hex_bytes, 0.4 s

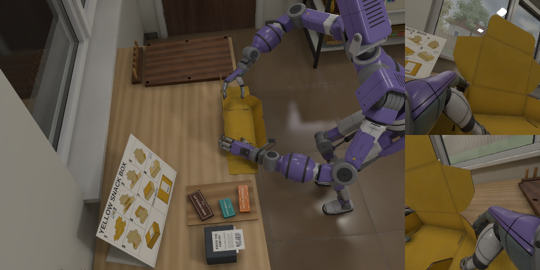R 55 1386 1276, 7 71 -70, -100 1 -9, 60, tips 15 10 124, 20 86 126, 4 84 125, -12 85 122. L 32 1395 1026, -34 48 81, 90 42 12, 89, tips 20 5 125, 21 -98 126, 4 -100 126, -12 -100 122. Base. Camera 1429, -6 80 60, 100 7 0

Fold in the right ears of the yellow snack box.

9AE7A79D37877EE8755FD80080080080080080080080080080080080080080080080080080000081C81180E80480B7F7800800800800800800800800800
